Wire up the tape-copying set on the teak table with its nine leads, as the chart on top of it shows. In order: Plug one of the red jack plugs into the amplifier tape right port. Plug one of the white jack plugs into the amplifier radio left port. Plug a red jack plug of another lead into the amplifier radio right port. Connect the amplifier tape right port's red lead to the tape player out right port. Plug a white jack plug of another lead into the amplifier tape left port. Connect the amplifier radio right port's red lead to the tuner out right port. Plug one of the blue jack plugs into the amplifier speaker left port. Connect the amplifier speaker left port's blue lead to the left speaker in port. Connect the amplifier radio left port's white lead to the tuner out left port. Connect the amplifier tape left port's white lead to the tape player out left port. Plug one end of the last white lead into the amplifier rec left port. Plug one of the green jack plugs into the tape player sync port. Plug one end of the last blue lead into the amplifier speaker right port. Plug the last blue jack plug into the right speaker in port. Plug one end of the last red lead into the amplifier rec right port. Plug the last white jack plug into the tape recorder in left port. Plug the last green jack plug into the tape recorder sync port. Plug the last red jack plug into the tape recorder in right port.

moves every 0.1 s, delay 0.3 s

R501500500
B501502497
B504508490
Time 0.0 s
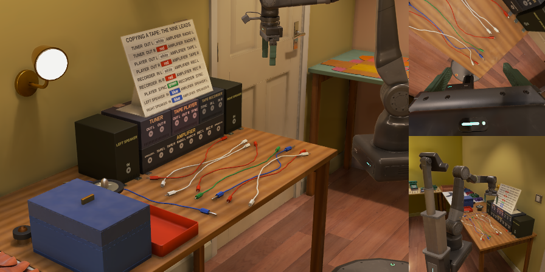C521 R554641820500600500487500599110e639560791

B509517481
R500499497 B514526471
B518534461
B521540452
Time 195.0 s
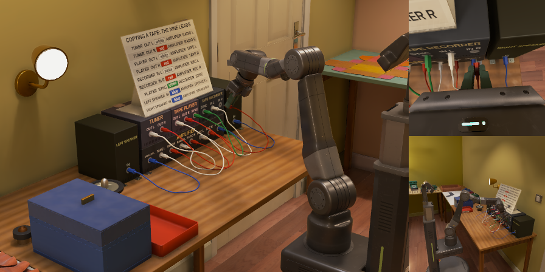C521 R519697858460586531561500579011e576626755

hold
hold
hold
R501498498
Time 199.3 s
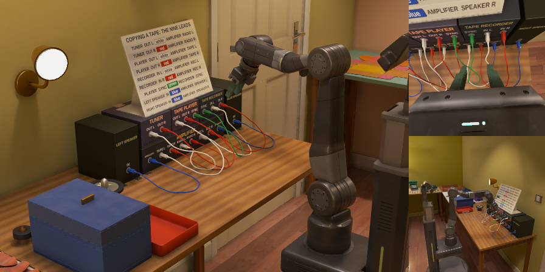C521 R521674824460586531561500579053e591619728

R508490475
R505495488499500500500
R501498496
hold
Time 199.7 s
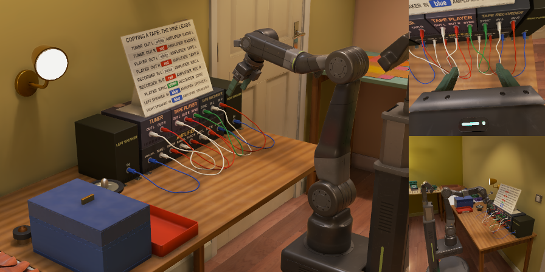C521 R524666807460587531561499579080e601618715

R500500500
hold
hold
R500500501
hold
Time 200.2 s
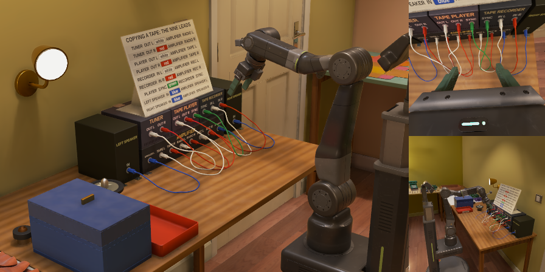C521 R525665805460587530561500579080e604618713

hold
hold
hold
hold
hold
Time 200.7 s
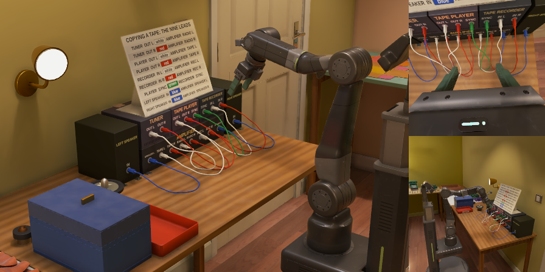C521 R525665805460587530561500579080e604618714

hold
hold
hold
hold
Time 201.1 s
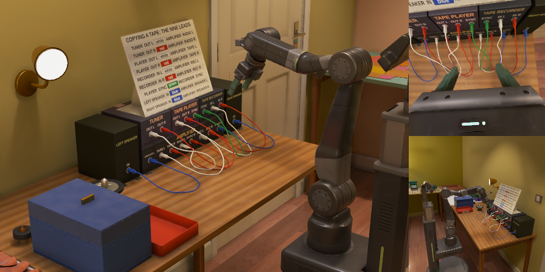C521 R525665805460587530561500580080e604618714

hold
hold
hold
hold
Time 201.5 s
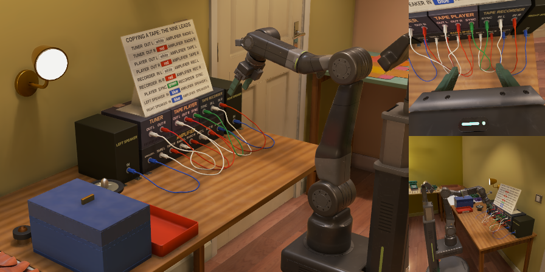C521 R525665805460587530561500580080e604618714

done
